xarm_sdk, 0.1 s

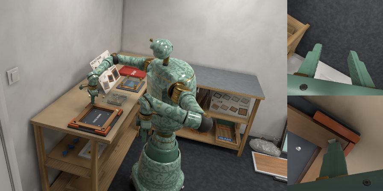R 509 -279 48, 0 0 -100, 15 -99 0, 0. L 372 410 208, 1 0 -100, 25 97 0, 46. Base. Camera 801 1340 978, -36 -81 -46, -93 35 9
right.set_servo_cartesian([508.9, -279.4, 47.7, 179.9, 0.3, 8.4])
right.set_gripper_position(0)
left.set_servo_cartesian([372.2, 409.7, 207.6, 179.8, 0.4, 165.8])
left.set_gripper_position(355)
base.move(0.0, 0.0, 0.0)

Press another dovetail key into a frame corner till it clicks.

right.set_servo_cartesian([486.2, -304.6, 64.2, 180.0, -1.5, 3.5])
right.set_gripper_position(278)
left.set_servo_cartesian([371.1, 409.7, 208.4, 179.7, 0.5, 165.8])
